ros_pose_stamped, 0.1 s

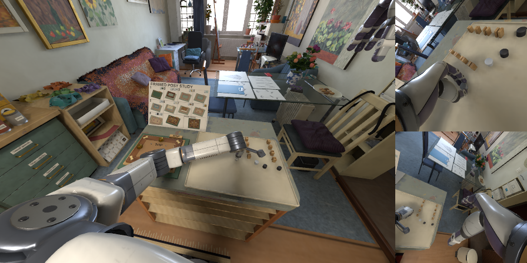R 591 -161 543, 0 0 -100, 100 0 0, 96, tips 15 -12 123, 21 106 124, 4 106 125, -13 107 122, -28 104 102. L 621 25 28, 0 0 -100, -100 10 0, 14, tips 14 -32 125, 24 -60 126, 7 -61 126, -10 -40 62, -21 -40 56. Base. Head 25 41. Camera 126 35 599, 68 32 -66, 42 -91 0
right_pose: {position: {x: 0.5909, y: -0.1608, z: 0.5431}, orientation: {x: -0.707, y: -0.707, z: 0.000, w: 0.000}}
right_gripper: {position: 0.0960}
right_thumb: {thumb_x: 0.0149, thumb_y: -0.0120, thumb_z: 0.1231}
right_index: {index_x: 0.0211, index_y: 0.1056, index_z: 0.1242}
right_middle: {middle_x: 0.0040, middle_y: 0.1063, middle_z: 0.1253}
right_ring: {ring_x: -0.0125, ring_y: 0.1067, ring_z: 0.1216}
right_little: {little_x: -0.0281, little_y: 0.1044, little_z: 0.1022}
left_pose: {position: {x: 0.6205, y: 0.0255, z: 0.0281}, orientation: {x: 0.671, y: -0.741, z: 0.001, w: 0.003}}
left_gripper: {position: 0.0135}
left_thumb: {thumb_x: 0.0142, thumb_y: -0.0319, thumb_z: 0.1246}
left_index: {index_x: 0.0243, index_y: -0.0600, index_z: 0.1260}
left_middle: {middle_x: 0.0066, middle_y: -0.0609, middle_z: 0.1255}
left_ring: {ring_x: -0.0101, ring_y: -0.0400, ring_z: 0.0623}
left_little: {little_x: -0.0209, little_y: -0.0399, little_z: 0.0561}
base: {forward: 0.0000, left: 0.0000, turn_left: 0.000}
head: {pan: 0.433, tilt: 0.720}

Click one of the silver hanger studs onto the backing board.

left_pose: {position: {x: 0.6206, y: 0.0255, z: 0.0282}, orientation: {x: 0.671, y: -0.741, z: 0.001, w: 0.003}}
left_gripper: {position: 0.0000}
left_thumb: {thumb_x: 0.0156, thumb_y: -0.0430, thumb_z: 0.1216}
left_index: {index_x: 0.0229, index_y: -0.0536, index_z: 0.1239}
left_middle: {middle_x: 0.0064, middle_y: -0.0558, middle_z: 0.1236}
left_ring: {ring_x: -0.0101, ring_y: -0.0400, ring_z: 0.0593}
left_little: {little_x: -0.0209, little_y: -0.0399, little_z: 0.0541}
